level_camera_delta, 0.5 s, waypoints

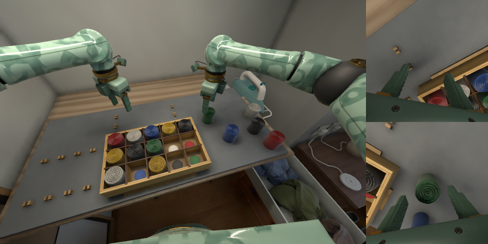R 107 382 421, 0 100 -1, 48 1 88, 72. L -240 360 393, 0 100 0, 87 0 -49, 63. Base. Camera 492, 0 76 65, 100 0 0

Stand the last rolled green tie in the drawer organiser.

R505514497501501500500 L501500500500500500500 B500500500
